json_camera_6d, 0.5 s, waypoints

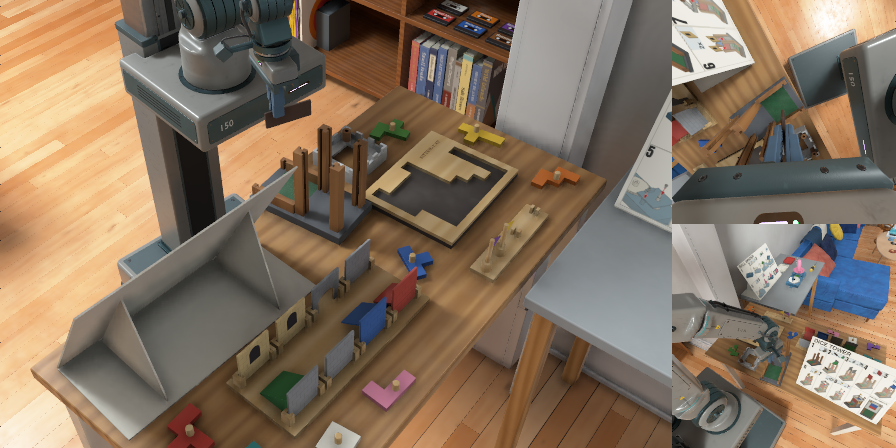R -109 -212 1429, 1 70 71, -45 -63 63, 4. Base. Camera 1079, 1 -71 -71
{"arm": {"position": [-0.109, -0.212, 1.429], "rotation": [-0.894, 0.328, -0.306, -0.449, -0.634, 0.630], "gripper": 0.004}, "base": [0.000, 0.000, 0.000]}

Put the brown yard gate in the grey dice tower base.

{"arm": {"position": [-0.137, -0.137, 1.458], "rotation": [-0.605, 0.588, -0.537, -0.796, -0.434, 0.422], "gripper": 0.000}, "base": [0.000, 0.000, 0.000]}
